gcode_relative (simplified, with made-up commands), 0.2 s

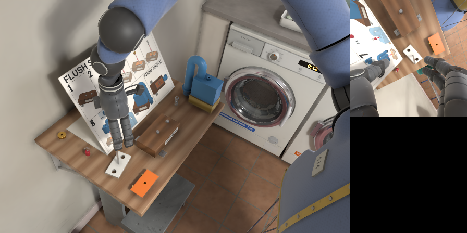R 677 -64 152, -1 -1 -100, -66 75 0, 83, tips 0 -59 177, 15 46 176, -15 46 176. Camera 407 398 828, 14 -64 -75, -95 -31 8

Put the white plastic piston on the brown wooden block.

G91 G1 X1.3 Y21.2 Z-18.5 A0.0 B0.1 C4.2 S65.1
M100 (thumb) 0.0 5.3 0.6
M100 (index) 0.0 -7.8 -10.2
M100 (middle) 0.0 -7.8 -10.2
